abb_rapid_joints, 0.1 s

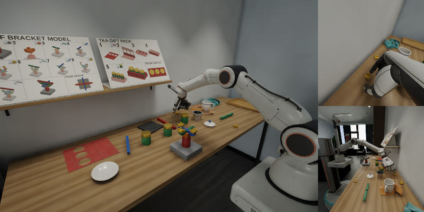R joints 8 57 57 -55 42 93, 924 -183 57, 40 12 -91, 29 -96 0, 26, tips 21 33 177, 21 100 178, 9 62 105, -14 57 94, -30 55 84. Torso joints 478. Base. Camera -29 634 536, 78 -52 -34, -56 -83 -1
MoveAbsJ [7.5,57.5,57.5,-54.8,41.8,93.0], vmax, fine, tool0;
g_MoveTo 26.2;
Set_thumb [20.8,33.4,176.5];
Set_index [21.4,100.1,178.4];
Set_middle [8.8,61.5,105.3];
Set_ring [-13.8,57.0,93.6];
Set_little [-29.9,55.4,84.3];
Set_torso [477.8];
Set_base [0.0,0.0,0.0];

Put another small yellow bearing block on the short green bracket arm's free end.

MoveAbsJ [8.3,59.8,55.5,-59.3,40.9,102.9], vmax, fine, tool0;
Set_thumb [20.9,33.2,176.6];
Set_index [21.2,99.6,178.3];
Set_middle [8.7,61.8,105.7];
Set_ring [-13.9,57.1,93.8];
Set_little [-30.1,55.6,83.8];
Set_base [0.0,0.2,0.0];
